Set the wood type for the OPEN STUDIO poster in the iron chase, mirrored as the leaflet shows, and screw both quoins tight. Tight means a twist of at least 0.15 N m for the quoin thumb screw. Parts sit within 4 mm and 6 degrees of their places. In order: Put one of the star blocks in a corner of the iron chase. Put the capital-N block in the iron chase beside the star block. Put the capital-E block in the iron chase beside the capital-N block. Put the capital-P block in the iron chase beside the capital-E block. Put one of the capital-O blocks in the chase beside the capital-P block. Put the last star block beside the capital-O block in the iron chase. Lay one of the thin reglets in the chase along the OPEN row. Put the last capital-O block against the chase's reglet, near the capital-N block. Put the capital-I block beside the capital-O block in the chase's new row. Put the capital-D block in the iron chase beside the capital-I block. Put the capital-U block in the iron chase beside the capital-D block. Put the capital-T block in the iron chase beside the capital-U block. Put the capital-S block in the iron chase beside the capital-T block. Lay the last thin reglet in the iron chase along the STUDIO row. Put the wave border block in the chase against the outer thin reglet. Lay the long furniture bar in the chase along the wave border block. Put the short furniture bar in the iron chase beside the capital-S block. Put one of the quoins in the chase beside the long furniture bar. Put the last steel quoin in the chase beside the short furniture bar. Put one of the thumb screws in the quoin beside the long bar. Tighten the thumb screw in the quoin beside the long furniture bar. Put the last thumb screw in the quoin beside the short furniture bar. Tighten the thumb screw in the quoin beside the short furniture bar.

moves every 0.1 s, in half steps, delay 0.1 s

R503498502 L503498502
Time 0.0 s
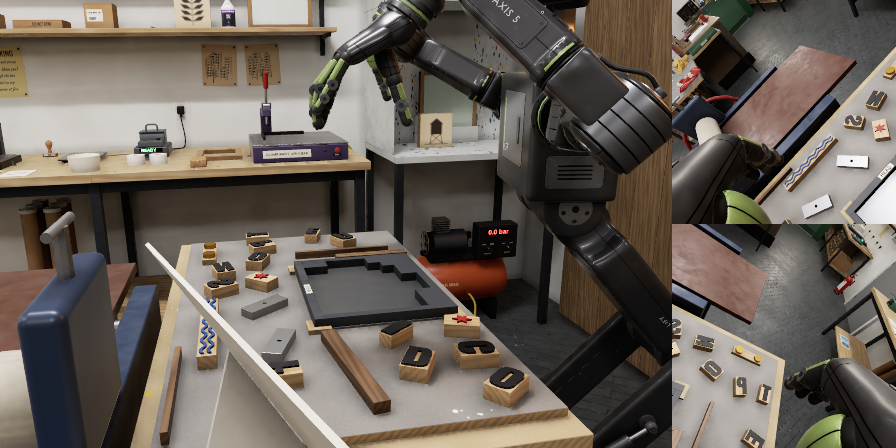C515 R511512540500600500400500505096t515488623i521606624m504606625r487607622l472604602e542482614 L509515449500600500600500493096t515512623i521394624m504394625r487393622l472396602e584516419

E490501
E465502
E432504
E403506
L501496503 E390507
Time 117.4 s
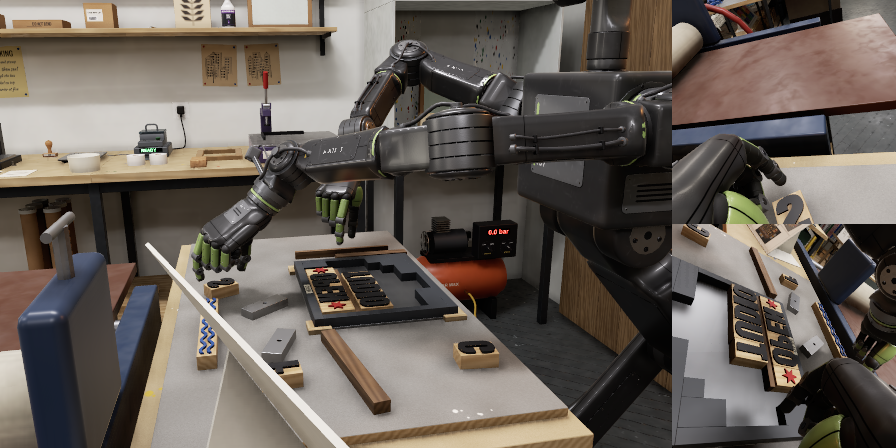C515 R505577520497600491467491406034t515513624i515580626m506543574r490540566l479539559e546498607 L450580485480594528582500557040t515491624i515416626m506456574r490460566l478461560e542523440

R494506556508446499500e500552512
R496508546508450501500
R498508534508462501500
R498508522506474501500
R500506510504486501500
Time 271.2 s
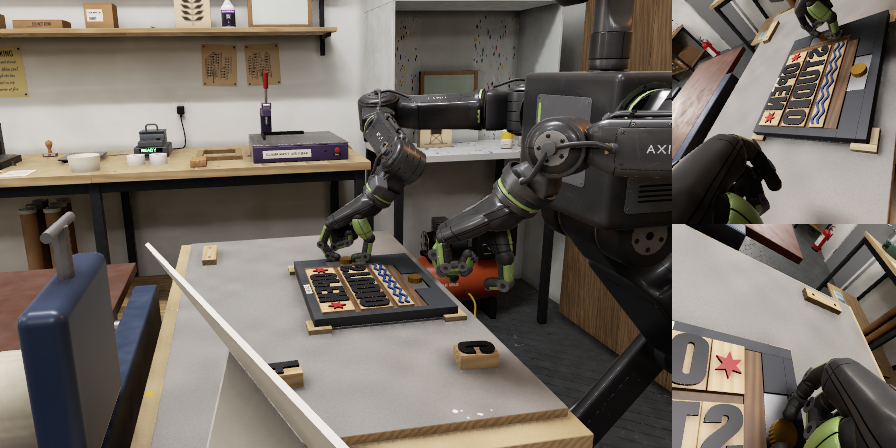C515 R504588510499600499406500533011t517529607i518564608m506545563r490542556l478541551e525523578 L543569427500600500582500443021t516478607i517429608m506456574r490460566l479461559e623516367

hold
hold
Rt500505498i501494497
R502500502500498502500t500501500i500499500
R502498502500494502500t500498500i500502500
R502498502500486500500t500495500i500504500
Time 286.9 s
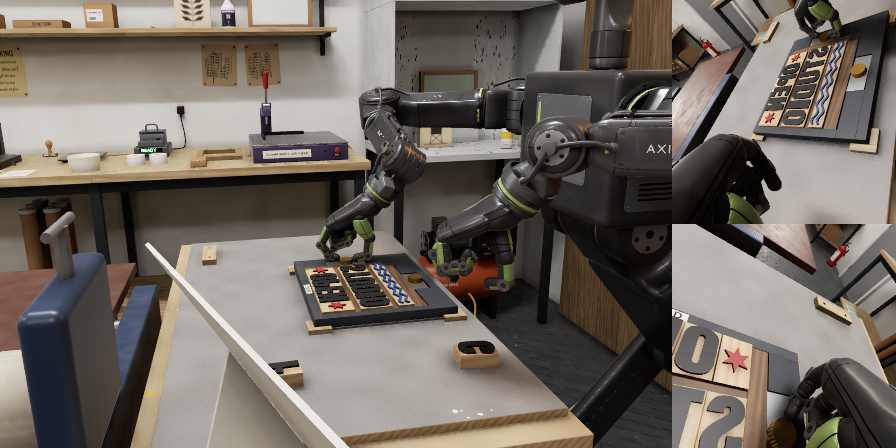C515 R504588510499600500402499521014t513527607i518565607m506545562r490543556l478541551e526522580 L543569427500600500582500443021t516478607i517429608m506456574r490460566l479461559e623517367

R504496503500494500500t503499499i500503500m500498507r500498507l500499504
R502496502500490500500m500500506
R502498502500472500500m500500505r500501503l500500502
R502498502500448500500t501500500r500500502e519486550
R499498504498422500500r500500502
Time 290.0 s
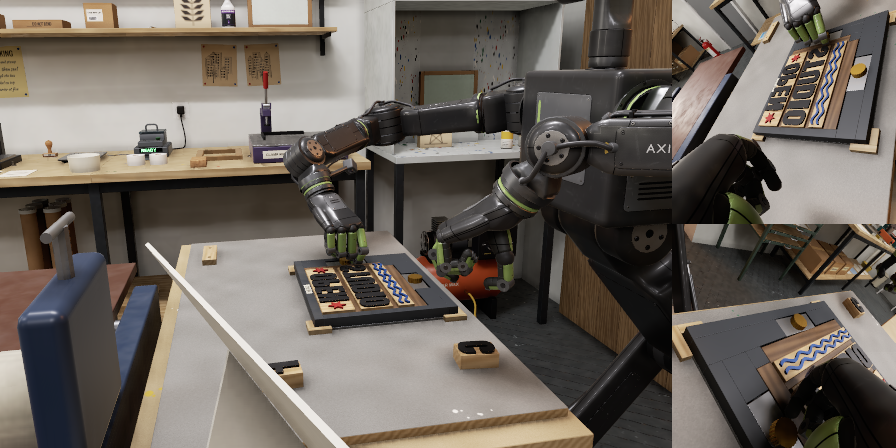C515 R504589510500600500562500422014t517527606i517567607m506543574r490541567l479539560e529530587 L543569427500600500582500443021t516478607i517429608m506456574r490460566l479461559e623516367

R502498502500502502500t500502500i500501500
R502498502500504502500t500501500i500499500
Rt501506498i502492497m500500499r500500498l500500499
R502500502500508500500t501514494i503484492m500500497r500500497l500500497e499490504
R502498502500518500500t502519490i504480488r500500497l501500497e504490513
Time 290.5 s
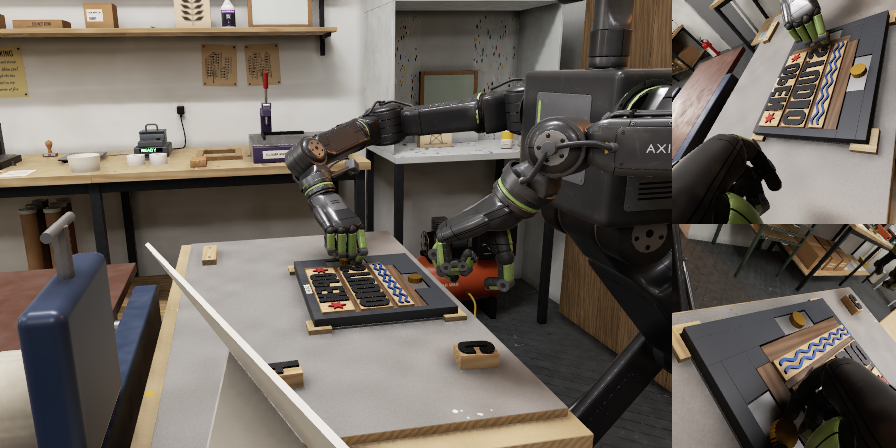C515 R504589510500600500560500420010t517529606i518564608m506543574r490541566l479539560e529530587 L543569427500600500582500443021t516478607i517429608m506456574r490460566l479461559e623516367

R502498502500526500500m500500497r500500497
R500498502500530500500t503521490i504479488m500500497r500500497l501501497
R500498502500534500500t504521489m500500497r500500497
R500500502500534500500m500500497r500500497l500500498
R500500502498532500500m500500497r500500497l500500498
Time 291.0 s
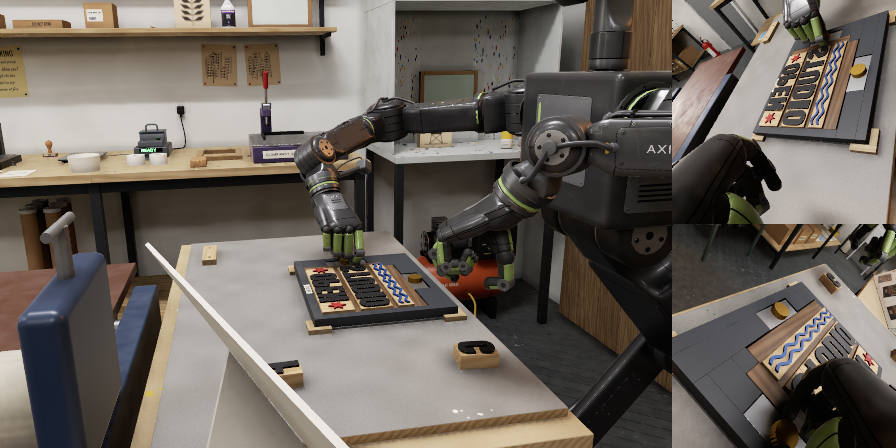C515 R505589510500600500543500410010t515529607i519564608m506543569r490540562l479540555e532528592 L543569427500600500582500443021t516478607i517429608m506456574r490460566l479461559e623517367

R500500502498532500500
R498500502500528500500t507521488m500500497r500501497l500501498
R498500502500518500500
R498500502500512500500
R498500502502512500500t509521488m500501499r499501499l500501499
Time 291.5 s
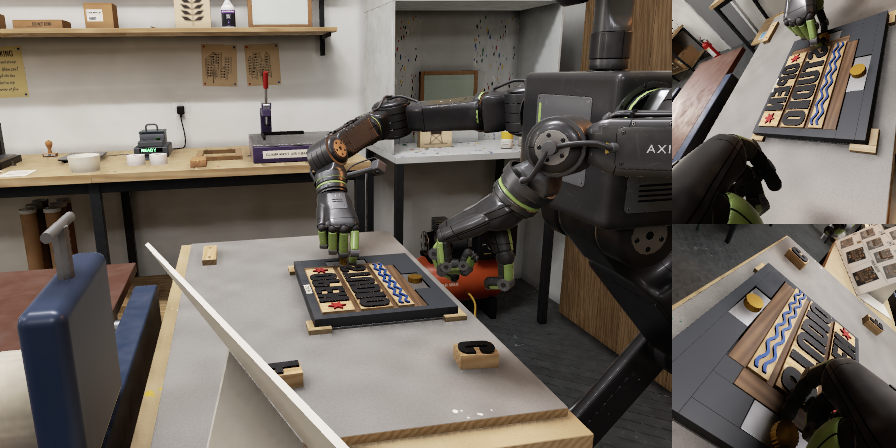C515 R505589510500600499518499402009t513530607i519564609m506543564r490541557l479540552e534527597 L543569427500600500582500443021t516478607i517429608m506456574r490460566l479461559e623517367

R498500502502512502500
R498500502500512502500
R498500502500512500500m500501499r500501499e502492502
R500498502500498500500
hold
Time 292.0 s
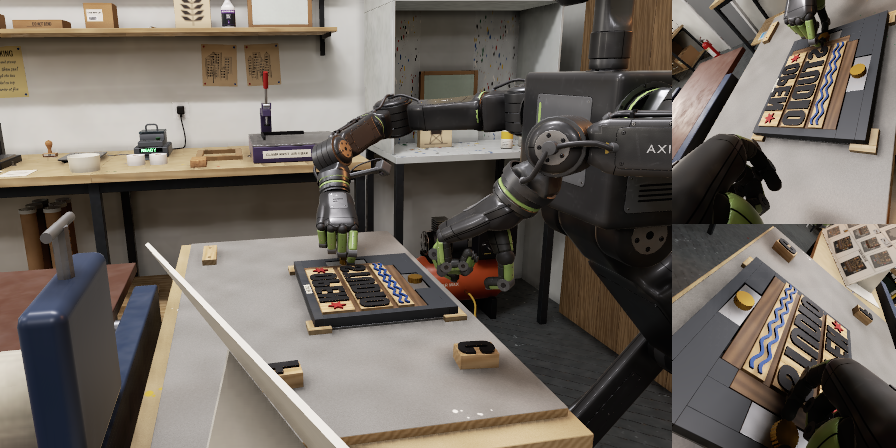C515 R505589510500600499509499400010t513530607i520564609m506545563r490542556l478541551e535526599 L543569427500600500582500443021t516478607i517429608m506456574r490460566l479461559e623517367

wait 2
Rt510521488r500501500
Rt508517491i502482489
R500498500500490500500t503507497i500493497r500500499
R500498500500476500500t500499500i500501500r500499500
R500498500500472500500t500497501i501503500
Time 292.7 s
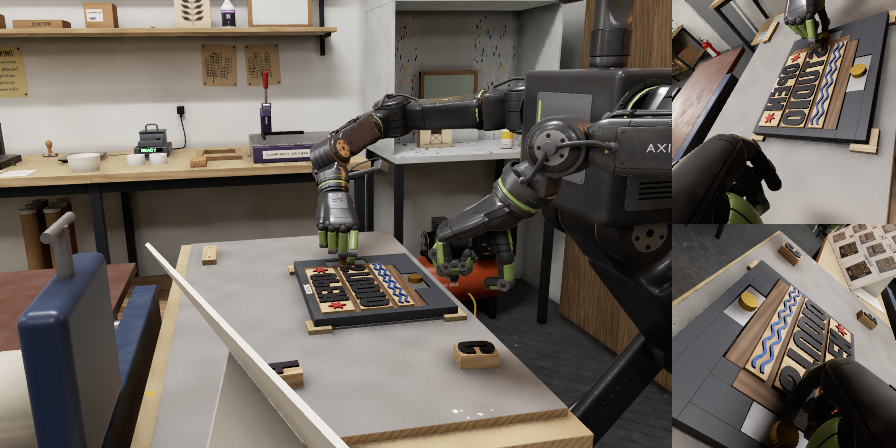C515 R505589510500600499516499401010t513530607i518564609m506545562r490543556l478541551e535527598 L543569427500600500582500443021t516478607i517429608m506456574r490460566l479461559e623516367

R502498500500474500500t499495500i501505500
R502498500500482500500t500490500i499511499m500499505r500499502l501498502
R504496501500490500500t502493500i498511499m500499506r500498506l500498505
R504490501t503497499i498510499m500500506r500499505l500499504
R502484500502498500500i497502499m500500506l500500503
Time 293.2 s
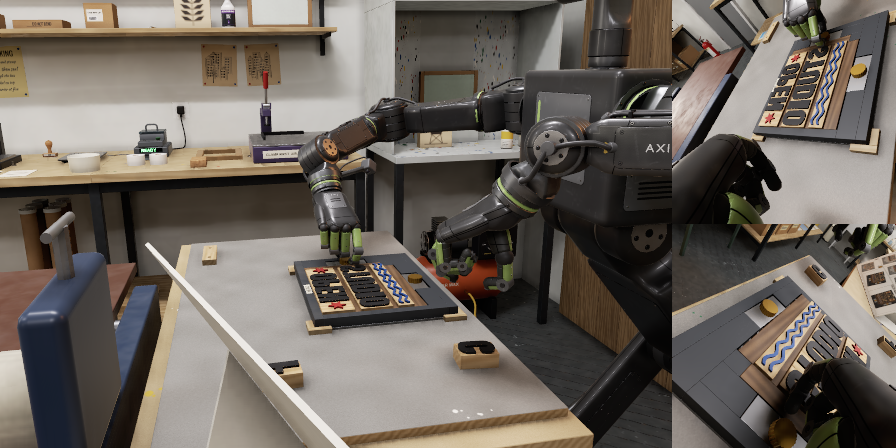C515 R504588510500600499535499406024t514520607i518574608m506544567r490541559l479540553e533529594 L543569427500600500582500443021t516478607i517429608m506456574r490460566l479461559e623516367

R502476500i499498500m500499505r500500502
R502470500i500497501m500499504r500500502l500500502
R502462502r500500502
R502454502i500499500r500500502l501500502
R502450509500510500500r500500502
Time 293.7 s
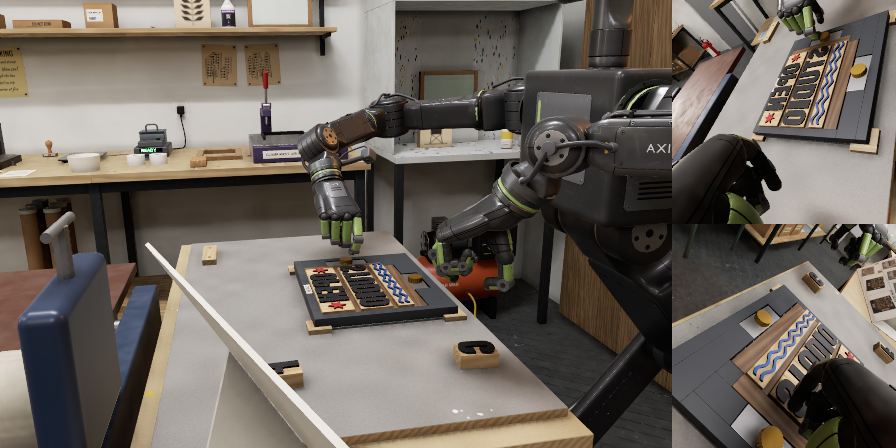C515 R505583510500600500536500407024t516520606i517575608m506543574r490541563l478539557e533526594 L543569427500600500582500443021t516478607i517429608m506456574r490460566l479461559e623516367

R503452517500520500500r500500502l500500502
R501456527500532500500l500500501
R502462535500544500500l500500501e534470549 Le498500502
R503476541500554500500
R502490545500558500500
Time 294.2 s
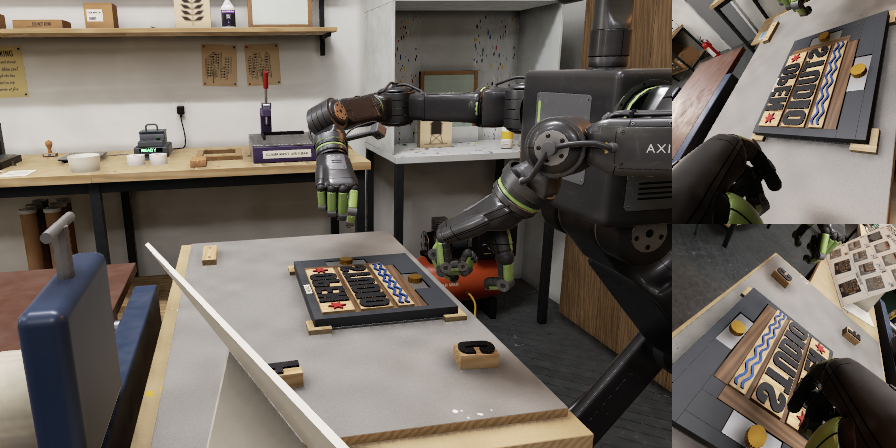C515 R505570515500600500513500401023t516520606i517574608m506543574r490541566l478539559e538519602 L543569427500600500582500443021t516478607i517429608m506456574r490460566l479461559e623516367

R501498547500560500500
R501498547500560500500
R501498541500554500500
R502498535500548500500
R503498527500536500500
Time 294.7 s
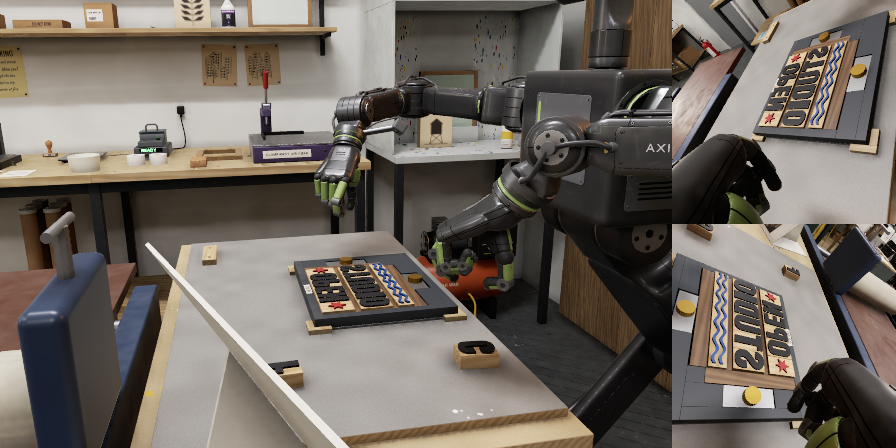C515 R504569527500600500460500408024t516520606i517574608m506543574r490541566l478539560e550517615 L543569427500600500582500443021t516478607i517429608m506456574r490460566l479461559e623516367

R503498519500524500500
R500498510502512500500
hold
R502498500500500500500
hold
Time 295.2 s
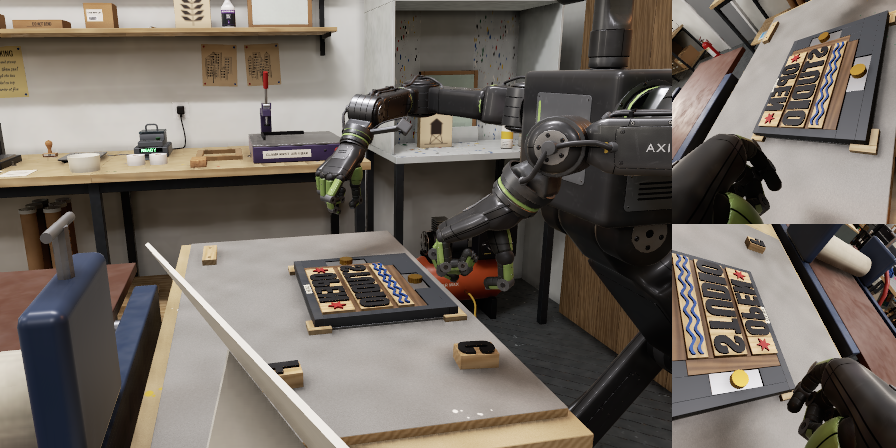C515 R504569531499600501443500418024t516520606i517574608m506543574r490541566l478539560e553517618 L543569427500600500582500443021t516478607i517429608m506456574r490460566l479461559e623516367

hold
hold
hold
hold
hold
